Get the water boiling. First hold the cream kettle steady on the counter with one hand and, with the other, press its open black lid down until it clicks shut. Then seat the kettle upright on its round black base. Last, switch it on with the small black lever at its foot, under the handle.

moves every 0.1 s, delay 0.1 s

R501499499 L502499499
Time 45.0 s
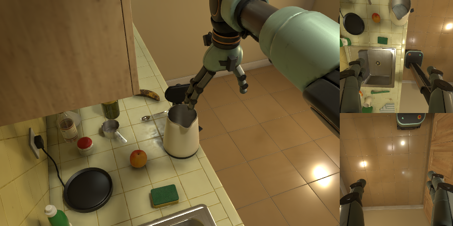C545 R667674487500600500406500466126t500425646i512574647m488574647e693642417 L529612376501600500594499534126t500575645i512426647m488426647e552546299

hold
L502501499501500499500
L502503500502499497500
L501506502503498495500
L501509503504498493500
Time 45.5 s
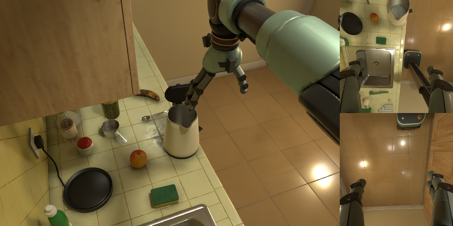C545 R667674488500600500406500466126t500425646i512574647m488574647e693642417 L530613376505600503593495535126t500575645i512426647m488426647e550548298

L502512504506498491500
L503514506507497489500
L504516506507496488500
L505518507508495487500
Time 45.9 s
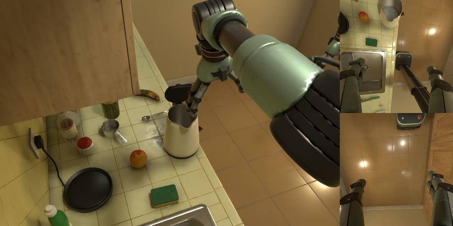C545 R667674488500600500406500466126t500425646i512574647m488574647e693642417 L530619379518598511590479538126t500575645i512426647m488426647e544554296

L506518509509495485500
L507519509509495483500
L508520510509494482500
L508519511509493482500
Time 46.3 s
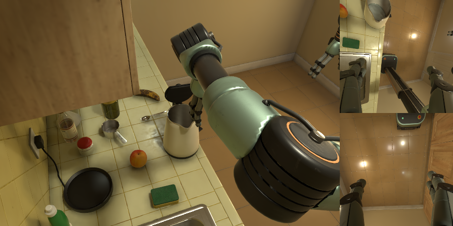C545 R667674487500600500406500466126t500425646i512574647m488574647e693642417 L533627384539588525579454540126t500575645i512426647m488426647e536568293

L509519511509492481500
L510518511509492481500
L510518511509492481500
L510517510508492481500
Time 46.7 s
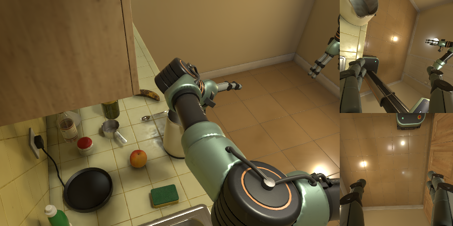C545 R667674487500600500406500466126t500425646i512574647m488574647e693642417 L537636391560567543554426540126t500575645i512426647m488426647e528593290

L510516510507493481500
L510514509506493482500
L510514508506493483500
L510512508505493484500
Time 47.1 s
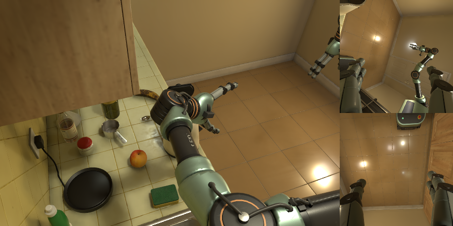C545 R667674488500600500406500466126t500425646i512574647m488574647e693642417 L540643396570544556527411536126t500575645i512426647m488426647e528611289

L509510506504494485500
L508508505504495487500
L507508504504496488500
R502499499 L506506504503496491500
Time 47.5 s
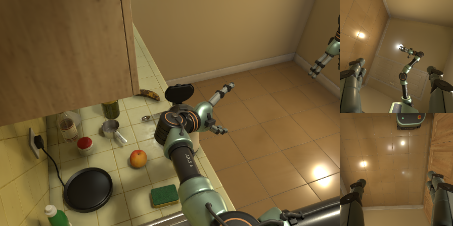C545 R667674487500600500406500466126t500425646i512574647m488574647e693642417 L543647400573525564505405532126t500575645i512426647m488426647e531625288

L506504503502497493500
L505502501501498495500
hold
hold
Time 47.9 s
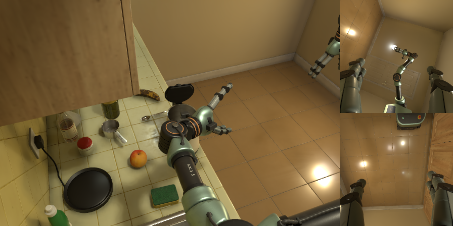C545 R667674488500600500406500466126t500425646i512574647m488574647e693642417 L544648401573518566496405530126t500575645i512426647m488426647e532630288

hold
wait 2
L504498497
L504497497
hold
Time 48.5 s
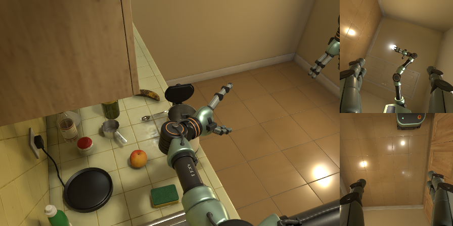C545 R667674488500600500406500466126t500425646i512574647m488574647e693642417 L545648401573518566496405530126t500575645i512426647m488426647e532628288

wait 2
Lt500502499i500498499m500498499
Lt500509495i500491496m500491496
Lt500518488i500481489m500481489
Lt500524483i500476485m500476485
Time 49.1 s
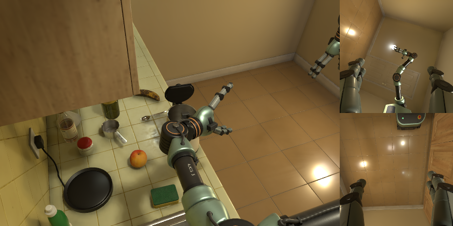C545 R667674488500600500406500466126t500425646i512574647m488574647e693642417 L544648401572518566496405530126t500578644i512424646m488424646e532628288

Lt500520484i500480485m500480485
Lt500511490
Li500494495m500494495
hold
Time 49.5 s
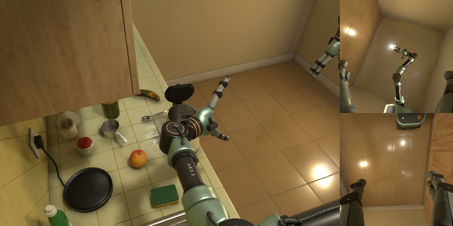C545 R667674488500600500406500466126t500425646i512574647m488574647e693642417 L545648401572518566496405530126t500602626i512401630m488401630e532628288

hold
L501498497501500496500t500492507i500511507m500511507
L500497496502500492500t500498502i500502502m500502502
L499497497504501486500t500491506i500507505m500507505
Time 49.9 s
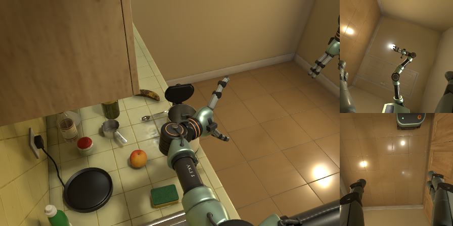C545 R667674488500600500406500466126t500425646i512574647m488574647e693642417 L544648401573515567492405530126t500599629i512402632m488402632e532629288

L498496497506502480500t500495505i500504502m500504502
L498495498508503473500t500496504i500503501m500503501
L499493499509504469500t500497503i500503501m500503501
L500493500510505467500i500503502m500503502
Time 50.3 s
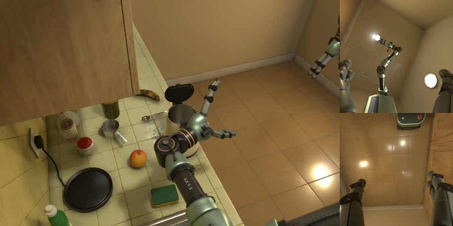C545 R667674487500600500406500466126t500425646i512574647m488574647e693642417 L542645400574478563457412520126t500593634i512406634m488406634e540649295

L500493501510505466500t500490506i500505503m500505503
L500493503510506466500t500499501i500503502m500503502
L500493504511507467500
L500493505512508467500
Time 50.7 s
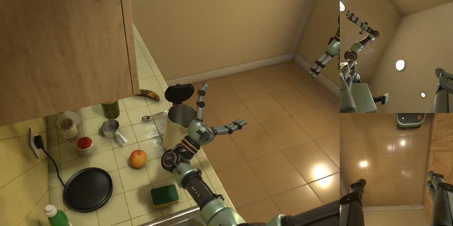C545 R667674488500600500406500466126t500425646i512574647m488574647e693642417 L541642401561440552424437515126t500588637i512410636m488410636e549662303

L499493506513509467500
L499494507513509469500
L499495508514510469500
L499495509516511470500
